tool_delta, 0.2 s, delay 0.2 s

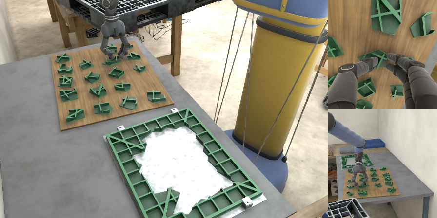R -232 713 1240, 1 100 1, 87 -1 49, 21, tips 0 -23 176, 15 21 178, -15 21 178. Base. Camera 754, 0 65 76, 100 0 0

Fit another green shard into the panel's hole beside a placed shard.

R500500506500500500501t500500500i500500500m500500500 B500500500
